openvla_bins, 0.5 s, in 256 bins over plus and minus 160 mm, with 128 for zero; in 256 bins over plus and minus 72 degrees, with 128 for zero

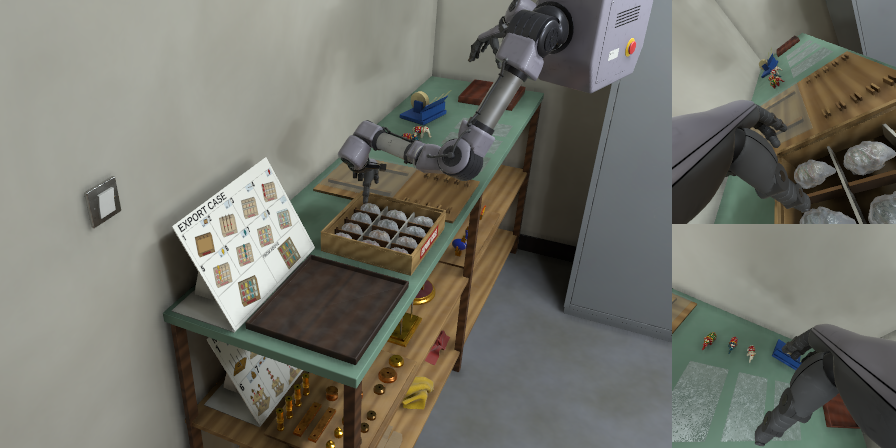R 527 -571 2389, 0 86 51, -69 -37 62, 96, tips 15 -12 123, 26 105 124, 5 106 125, -16 106 122, -40 102 103. L 103 -107 2086, 6 79 61, -26 60 -75, 80, tips 15 5 125, 25 -100 126, 5 -79 123, -11 -40 66, -27 -38 59. Base. Camera 1081, 0 -86 -51

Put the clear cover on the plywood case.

128 128 128 128 128 128 255 128 128 128 128 128 128 128 128 128 128 128 128 128 128 128 128 126 131 128 128 128 255 128 125 129 127 131 128 128 126 127 128 128 128 128 128 128 128 128 128
